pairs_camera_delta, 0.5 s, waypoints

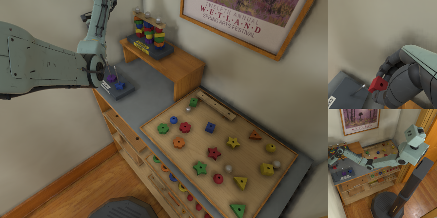R -321 -337 896, 0 65 76, -67 -57 48, 28, tips 20 31 149, 31 79 149, 8 78 150, -13 51 67. Base. Camera 678, 0 -64 -76

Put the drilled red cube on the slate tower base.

position x=-15 y=+14 z=-6 rotation rx=+0.1 ry=-1.0 rz=-1.0 grip=-15 thumb thumb_x=+2 thumb_y=+23 thumb_z=-6 index index_x=-1 index_y=-10 index_z=-3 middle middle_x=+0 middle_y=-12 middle_z=-4 ring ring_x=+0 ring_y=+0 ring_z=+0 | base forward=+0 left=+0 turn_left=+0.0
